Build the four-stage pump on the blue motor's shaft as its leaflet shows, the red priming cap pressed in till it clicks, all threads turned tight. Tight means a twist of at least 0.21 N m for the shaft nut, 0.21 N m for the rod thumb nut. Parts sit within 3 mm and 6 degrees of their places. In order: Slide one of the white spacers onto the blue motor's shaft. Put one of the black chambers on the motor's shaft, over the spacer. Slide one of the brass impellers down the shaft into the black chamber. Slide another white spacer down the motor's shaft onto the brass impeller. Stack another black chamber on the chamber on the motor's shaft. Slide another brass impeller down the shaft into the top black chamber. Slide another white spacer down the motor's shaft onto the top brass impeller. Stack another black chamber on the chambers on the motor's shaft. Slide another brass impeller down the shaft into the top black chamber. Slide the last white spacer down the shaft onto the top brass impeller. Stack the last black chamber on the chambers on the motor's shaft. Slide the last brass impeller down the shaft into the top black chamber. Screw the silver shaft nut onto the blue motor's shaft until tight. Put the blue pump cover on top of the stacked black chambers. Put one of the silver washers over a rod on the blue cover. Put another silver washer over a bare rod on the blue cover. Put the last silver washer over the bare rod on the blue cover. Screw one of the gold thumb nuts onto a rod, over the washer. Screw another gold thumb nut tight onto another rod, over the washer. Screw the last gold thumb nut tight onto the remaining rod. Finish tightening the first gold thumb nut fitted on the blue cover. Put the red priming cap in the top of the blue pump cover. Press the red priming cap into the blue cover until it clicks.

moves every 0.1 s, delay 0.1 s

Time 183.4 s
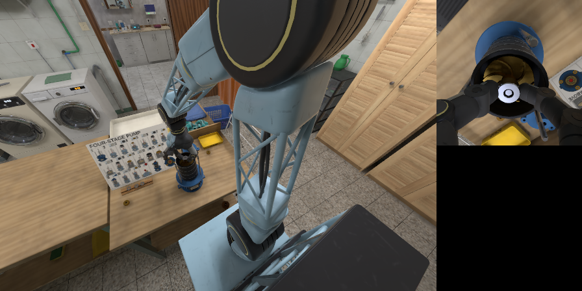C547 R458646366500600500410500544019t500477675i530597675m500519676r470604673e518504298

R500499499500544500500
R500499499500545500500
R500499499500545499500
R500499499500545500500
R500499499500544500500
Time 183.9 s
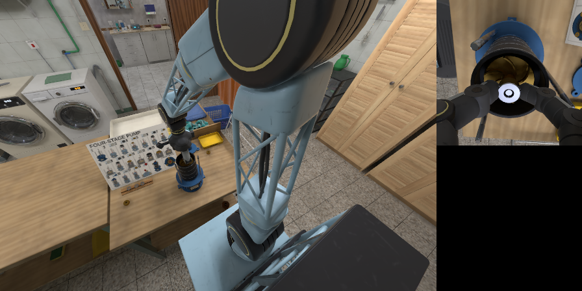C547 R459646366500600500460500592019t500477675i530595676m500520676r470605673e517504298

R500499499500544500500
R500499499500545499500
R500499499500545499500
R500499499500545500500
R500499499500544500500
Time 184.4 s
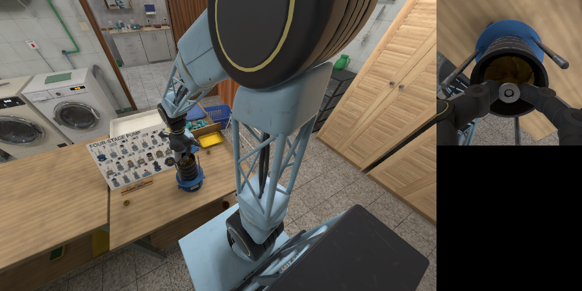C547 R459646366500600500543500590019t500477675i530595676m500520676r470605672e517504298

R500498499500545500500
R500499499500545500500
R500499499500545500500
R500498499500540500500
R499499499500535500500
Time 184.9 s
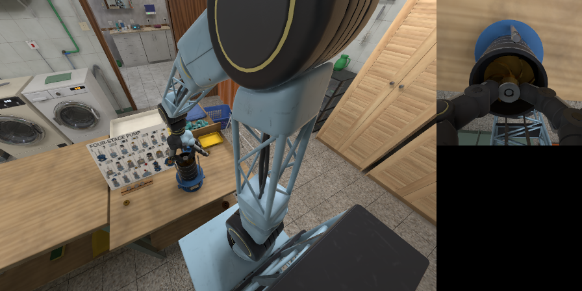C547 R459646366500600500591500542019t500477675i530595676m500520676r470605672e517504297

R500499500500533500500
R500499500500532500500
R500499499500532500500
R500499499500533500500
R500499502501533500500
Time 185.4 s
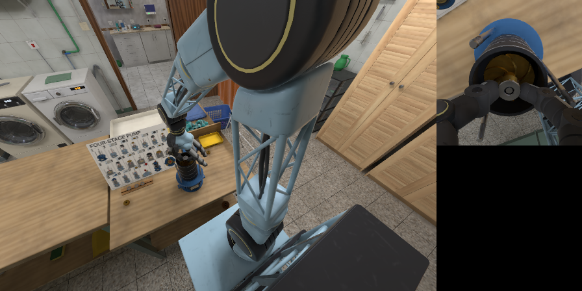C547 R458646365500600500599500488018t500478675i530595676m500519677r470605672e517504297

R501499503501531500500t500521491m500469485r500503498
R501499504501522500500t500508497m500487495r500501499
R502499504500511500500t500499500m500500501r500501500
R502499505500504500500m500501500
R502500503r500502499
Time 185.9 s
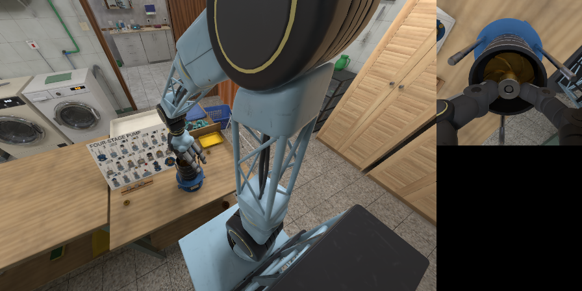C547 R458645365500600500588500453022t500476675i530595676m500521678r470603673e517504297

Rt500500499m500500499
Rt500498500i500502499m500502500r500501500
Rt500496500m500503500r500501499
hold
R500500500500492500500
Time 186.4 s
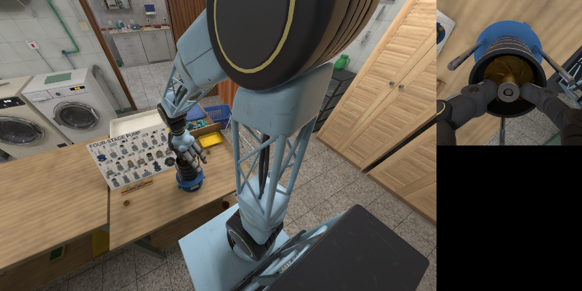C547 R459646366500600500588500452029t500472675i530596675m500524677r470603674e517504297

R500500500500476500500i500513493m500502500r500507495
R500500500500462500500i500520488m500502500r500515490
R500500500500456501500i500520488
R501500500499456501500t500499501i500516489m500502501r500519486
R501499501499456500500i500510492r500511491
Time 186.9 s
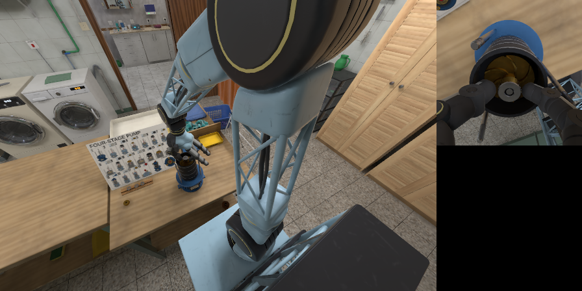C547 R459646366500600500600500502032t500471675i530617664m500526677r470613667e517504297

R500499501500456500500r500509492
R500500500500456500500t500502500i500502498m500498500
R501500500500456500500t500506500m500494500
R500500501500457500500t500509500i500504496m500491500
R500500500500471500500t500511500m500489500
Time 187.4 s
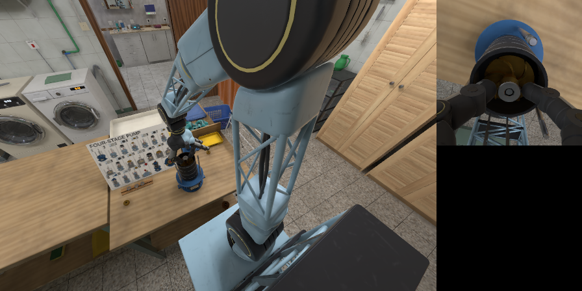C547 R459646366500600500565500576026t500474676i530621660m500523678r470620661e517504297

R500500500500490500500t500505498i500503497m500491497r500503497
R500500500500505500500t500514493i500500499m500476488r500500499
R500500500500512500500t500524488i500497503m500461478r500497503
R500500499500518500500t500527487i500494505m500460477r500494504
R500499499500523500500t500528487i500494504m500458477r500494504
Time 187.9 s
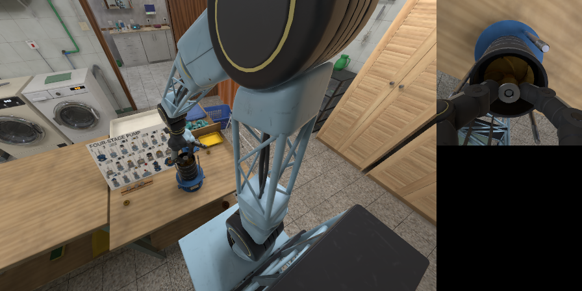C547 R459646366500600500564500577020t500477675i530617664m500520678r470617664e517504297

R500499499500530500500i500494505r500493505
R499499500500537500500i500495504r500492505
R498499502500538501500i500493504m500460478r500492505
R498499504501535501500i500495503r500493504
R498498504501533500500i500499501r500493504
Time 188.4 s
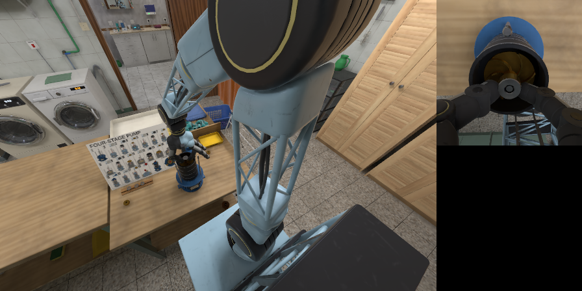C547 R459646365500600499595500532019t500478675i530606672m500519677r470605671e517504297

R499499503500533500500
R499499502500532500500
R499499502501532500500m500459477r500497501
R500499504501532500500
R501499505501532501500t500523490i500501499m500466483
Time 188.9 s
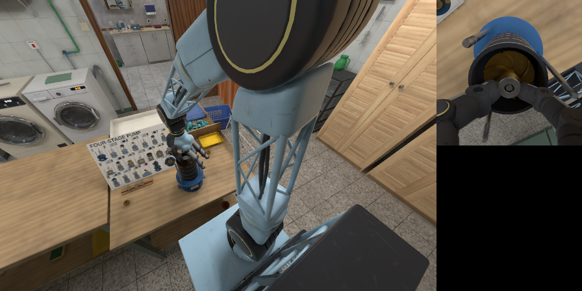C547 R458646364501600500598499478016t500479675i530606671m500518677r470599675e517504297

R501499506500524501500t500510497m500485495r500501500
R502499507500513500500t500499500i500501500m500501500
Ri500502499r500501500
R504499507501502500500t500499500m500502500
Rt500500499
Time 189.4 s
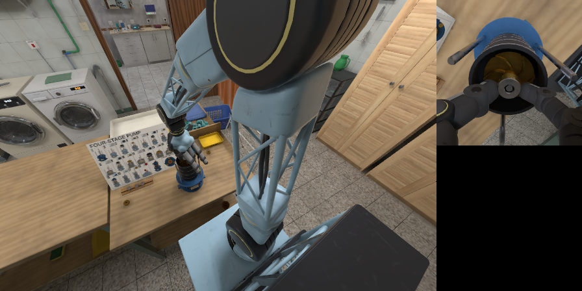C547 R458646365500600500588500453023t500476675i530606672m500522678r470599675e517504297

Rt500499499m500500499
Rt500496499i500504497m500505499r500506496
Rt500494500i500509494m500506500r500514491
Rt500494501m500506501r500519487
R499496500i500510492m500504501r500516489
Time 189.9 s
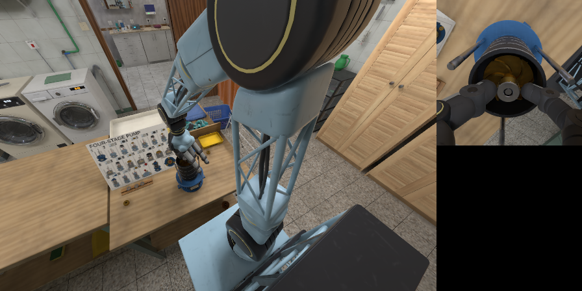C547 R459646365500600500588500452031t500471675i530611668m500526677r470608670e517504297

R500487501t500494501i500509493m500506501r500512491
R499477505t500492500i500509492m500508500r500507494
R498468516t500489500i500507494m500511500r500505496
R494469530t500488500m500511500
R491478545t500492500i500505496
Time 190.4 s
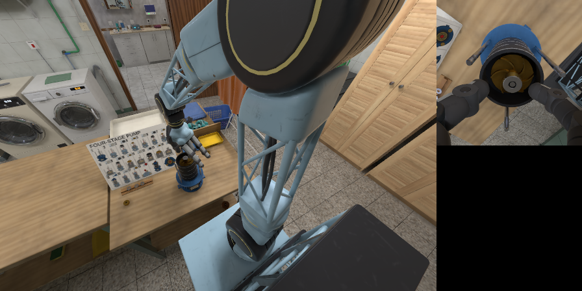C547 R457634371500600500588500453055t500459676i530621660m500538678r470625657e519503295

R490492554t500496500
R489504558500501500500i500502498
R489513557
R490520555
R490526553e468519542
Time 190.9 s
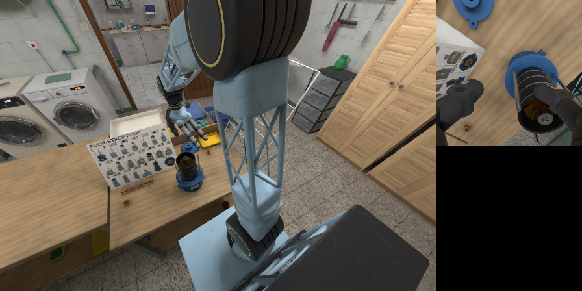C547 R452635396500600499588500452063t500456676i530624657m500542678r470625657e509507310

R491531551
R491535547501501500500
R492539544
R493544540
R493548535
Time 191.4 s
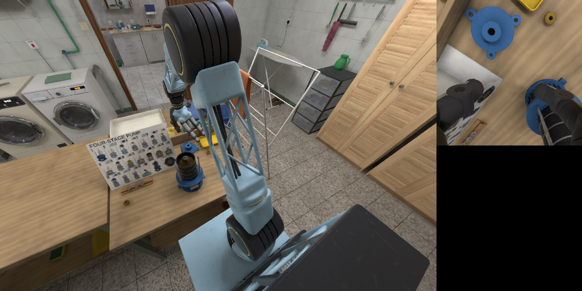C547 R447653421501600499587499451063t500456676i530624657m500542678r470625657e491521336

R494551530
R495554525
R497554519
R498551512501501501500e489525528
R499543507e492520522
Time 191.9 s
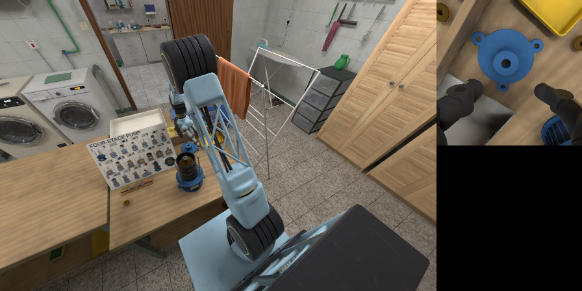C547 R445677433501600499587499451063t500456676i530624657m500542678r470625657e483533350

R500531503e495514515
R500520501
hold
R500503499
hold
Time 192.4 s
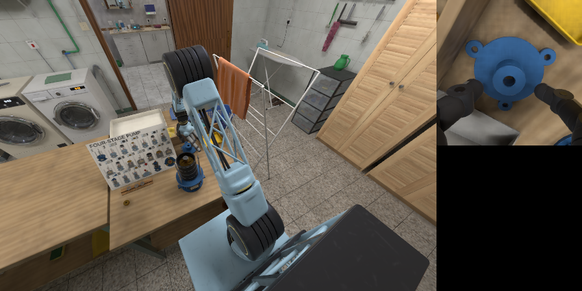C547 R445688434500600500587500450063t500456676i530624657m500542678r470625657e480540358

hold
R500507500
R499513500t500502500m500498500
R499518499t500505500m500495500
R499517499t500509500m500491500
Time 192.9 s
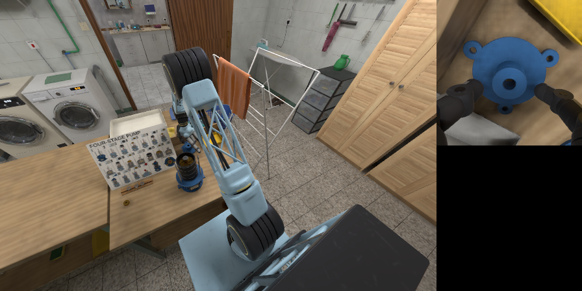C547 R445692434500600500587500450062t500456676i530624657m500541678r470625657e480541359

R500516499t500511500m500489500
R500514500t500512500m500488500
R500508500t500512500m500493500
R500503500t500501500m500498499
Rt500507498i500497502m500486496r500498501
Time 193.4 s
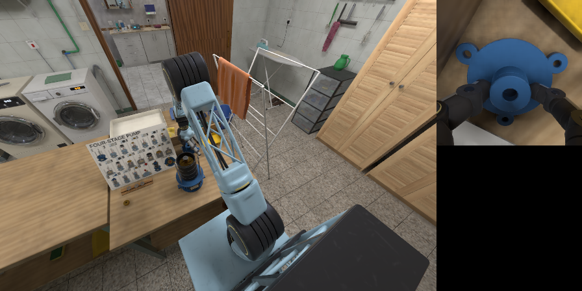C547 R444698434500600500587500450043t500467677i530624657m500533679r470625657e478545361

Rt500514495i500493506m500473491r500495505
Rt500521492i500493506m500465487r500492506
Ri500492506m500467488r500492506
Rt500521493i500492506m500466488r500492506
R501494501i500492506m500466487r500492505
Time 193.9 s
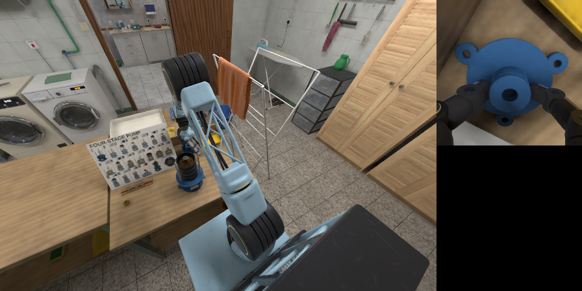C547 R444698434500600500587500450040t500468676i530615664m500532678r470616664e478545361

R501485501i500492505r500492505
R500469499i500492505r500492505
R500454497i500492505r500492505
R501443494i500492505r500492505e515471474
R502440491i500493504r500492504e518470472
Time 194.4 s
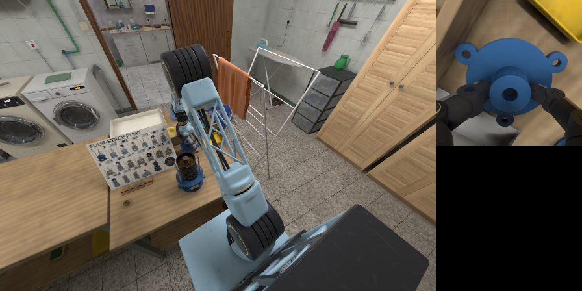C547 R445685433499600500587500450040t500468676i530604672m500531678r470604671e480539357

R503440486i500496502r500492504e518470469
R504442482e517471467
R505444478i500498500r500496502e518472465
R505445474e519473464
R505448469i500497501e521473462
